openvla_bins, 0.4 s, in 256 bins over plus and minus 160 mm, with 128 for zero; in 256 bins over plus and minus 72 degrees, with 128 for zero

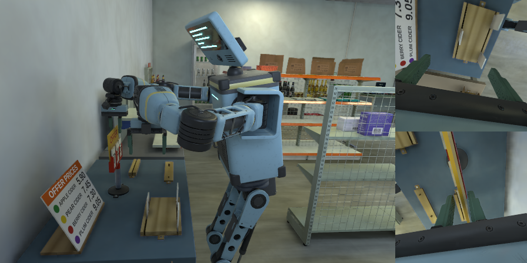R -385 -5 1190, -4 96 27, -99 -1 -11, 26. L -187 72 943, -3 96 27, 99 1 11, 110. Base. Camera 619, 4 -96 -26

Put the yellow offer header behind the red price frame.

140 95 118 128 128 128 148 128 128 128 128 128 128 255 128 128 128
